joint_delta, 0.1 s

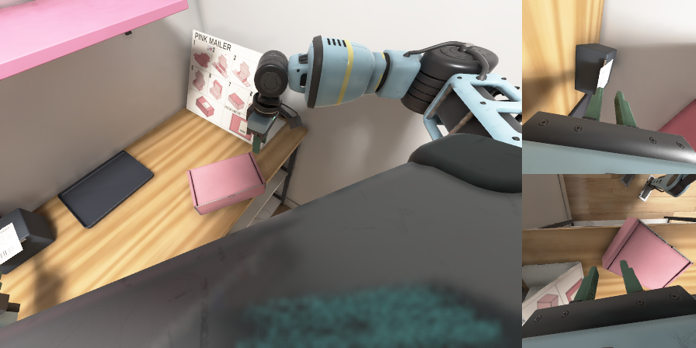R joints 106 41 -92 101 89 -78 17, 496 -166 937, 1 14 -99, -69 72 10, 40. L joints 81 94 -115 126 -46 -62 44, 400 508 908, 93 29 -23, 21 10 97, 22. Torso joints 453. Base. Camera 149 -27 1355, 50 -21 -84, -38 -92 0

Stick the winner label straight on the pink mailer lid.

L456388461389391353590500 B500500500
